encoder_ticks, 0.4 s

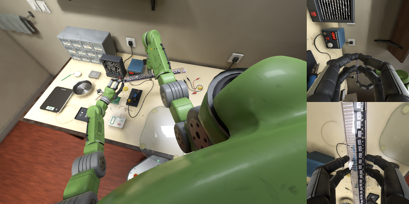R joints 14 11 65 29 132 132 -41, 574 -325 220, 0 0 -100, -93 37 0, 37, tips 17 -27 145, 18 26 145, -18 27 146, -18 -27 146. L joints -15 8 28 41 118 -50 83, 647 -122 212, 56 -83 0, 0 0 100, 0, tips 18 6 141, 18 -3 142, -18 -10 146, -18 8 146. Torso joints 777. Head -32 60. Camera 91 -36 846, 42 -26 -87, -52 -85 0
2212,2171,2790,2372,3546,3548,1583,37,17,-27,145,18,26,145,-18,27,146,-18,-27,146,1881,2134,2371,2510,3389,1478,2995,0,18,6,141,18,-3,142,-18,-10,146,-18,8,146,777,1688,2734

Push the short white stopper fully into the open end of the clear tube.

2212,2171,2791,2372,3545,3549,1583,22,17,10,127,22,-23,113,-14,-22,116,-14,22,116,1881,2137,2365,2509,3407,1473,2998,0,18,9,142,18,-5,142,-18,0,141,-18,-2,141,777,1688,2734
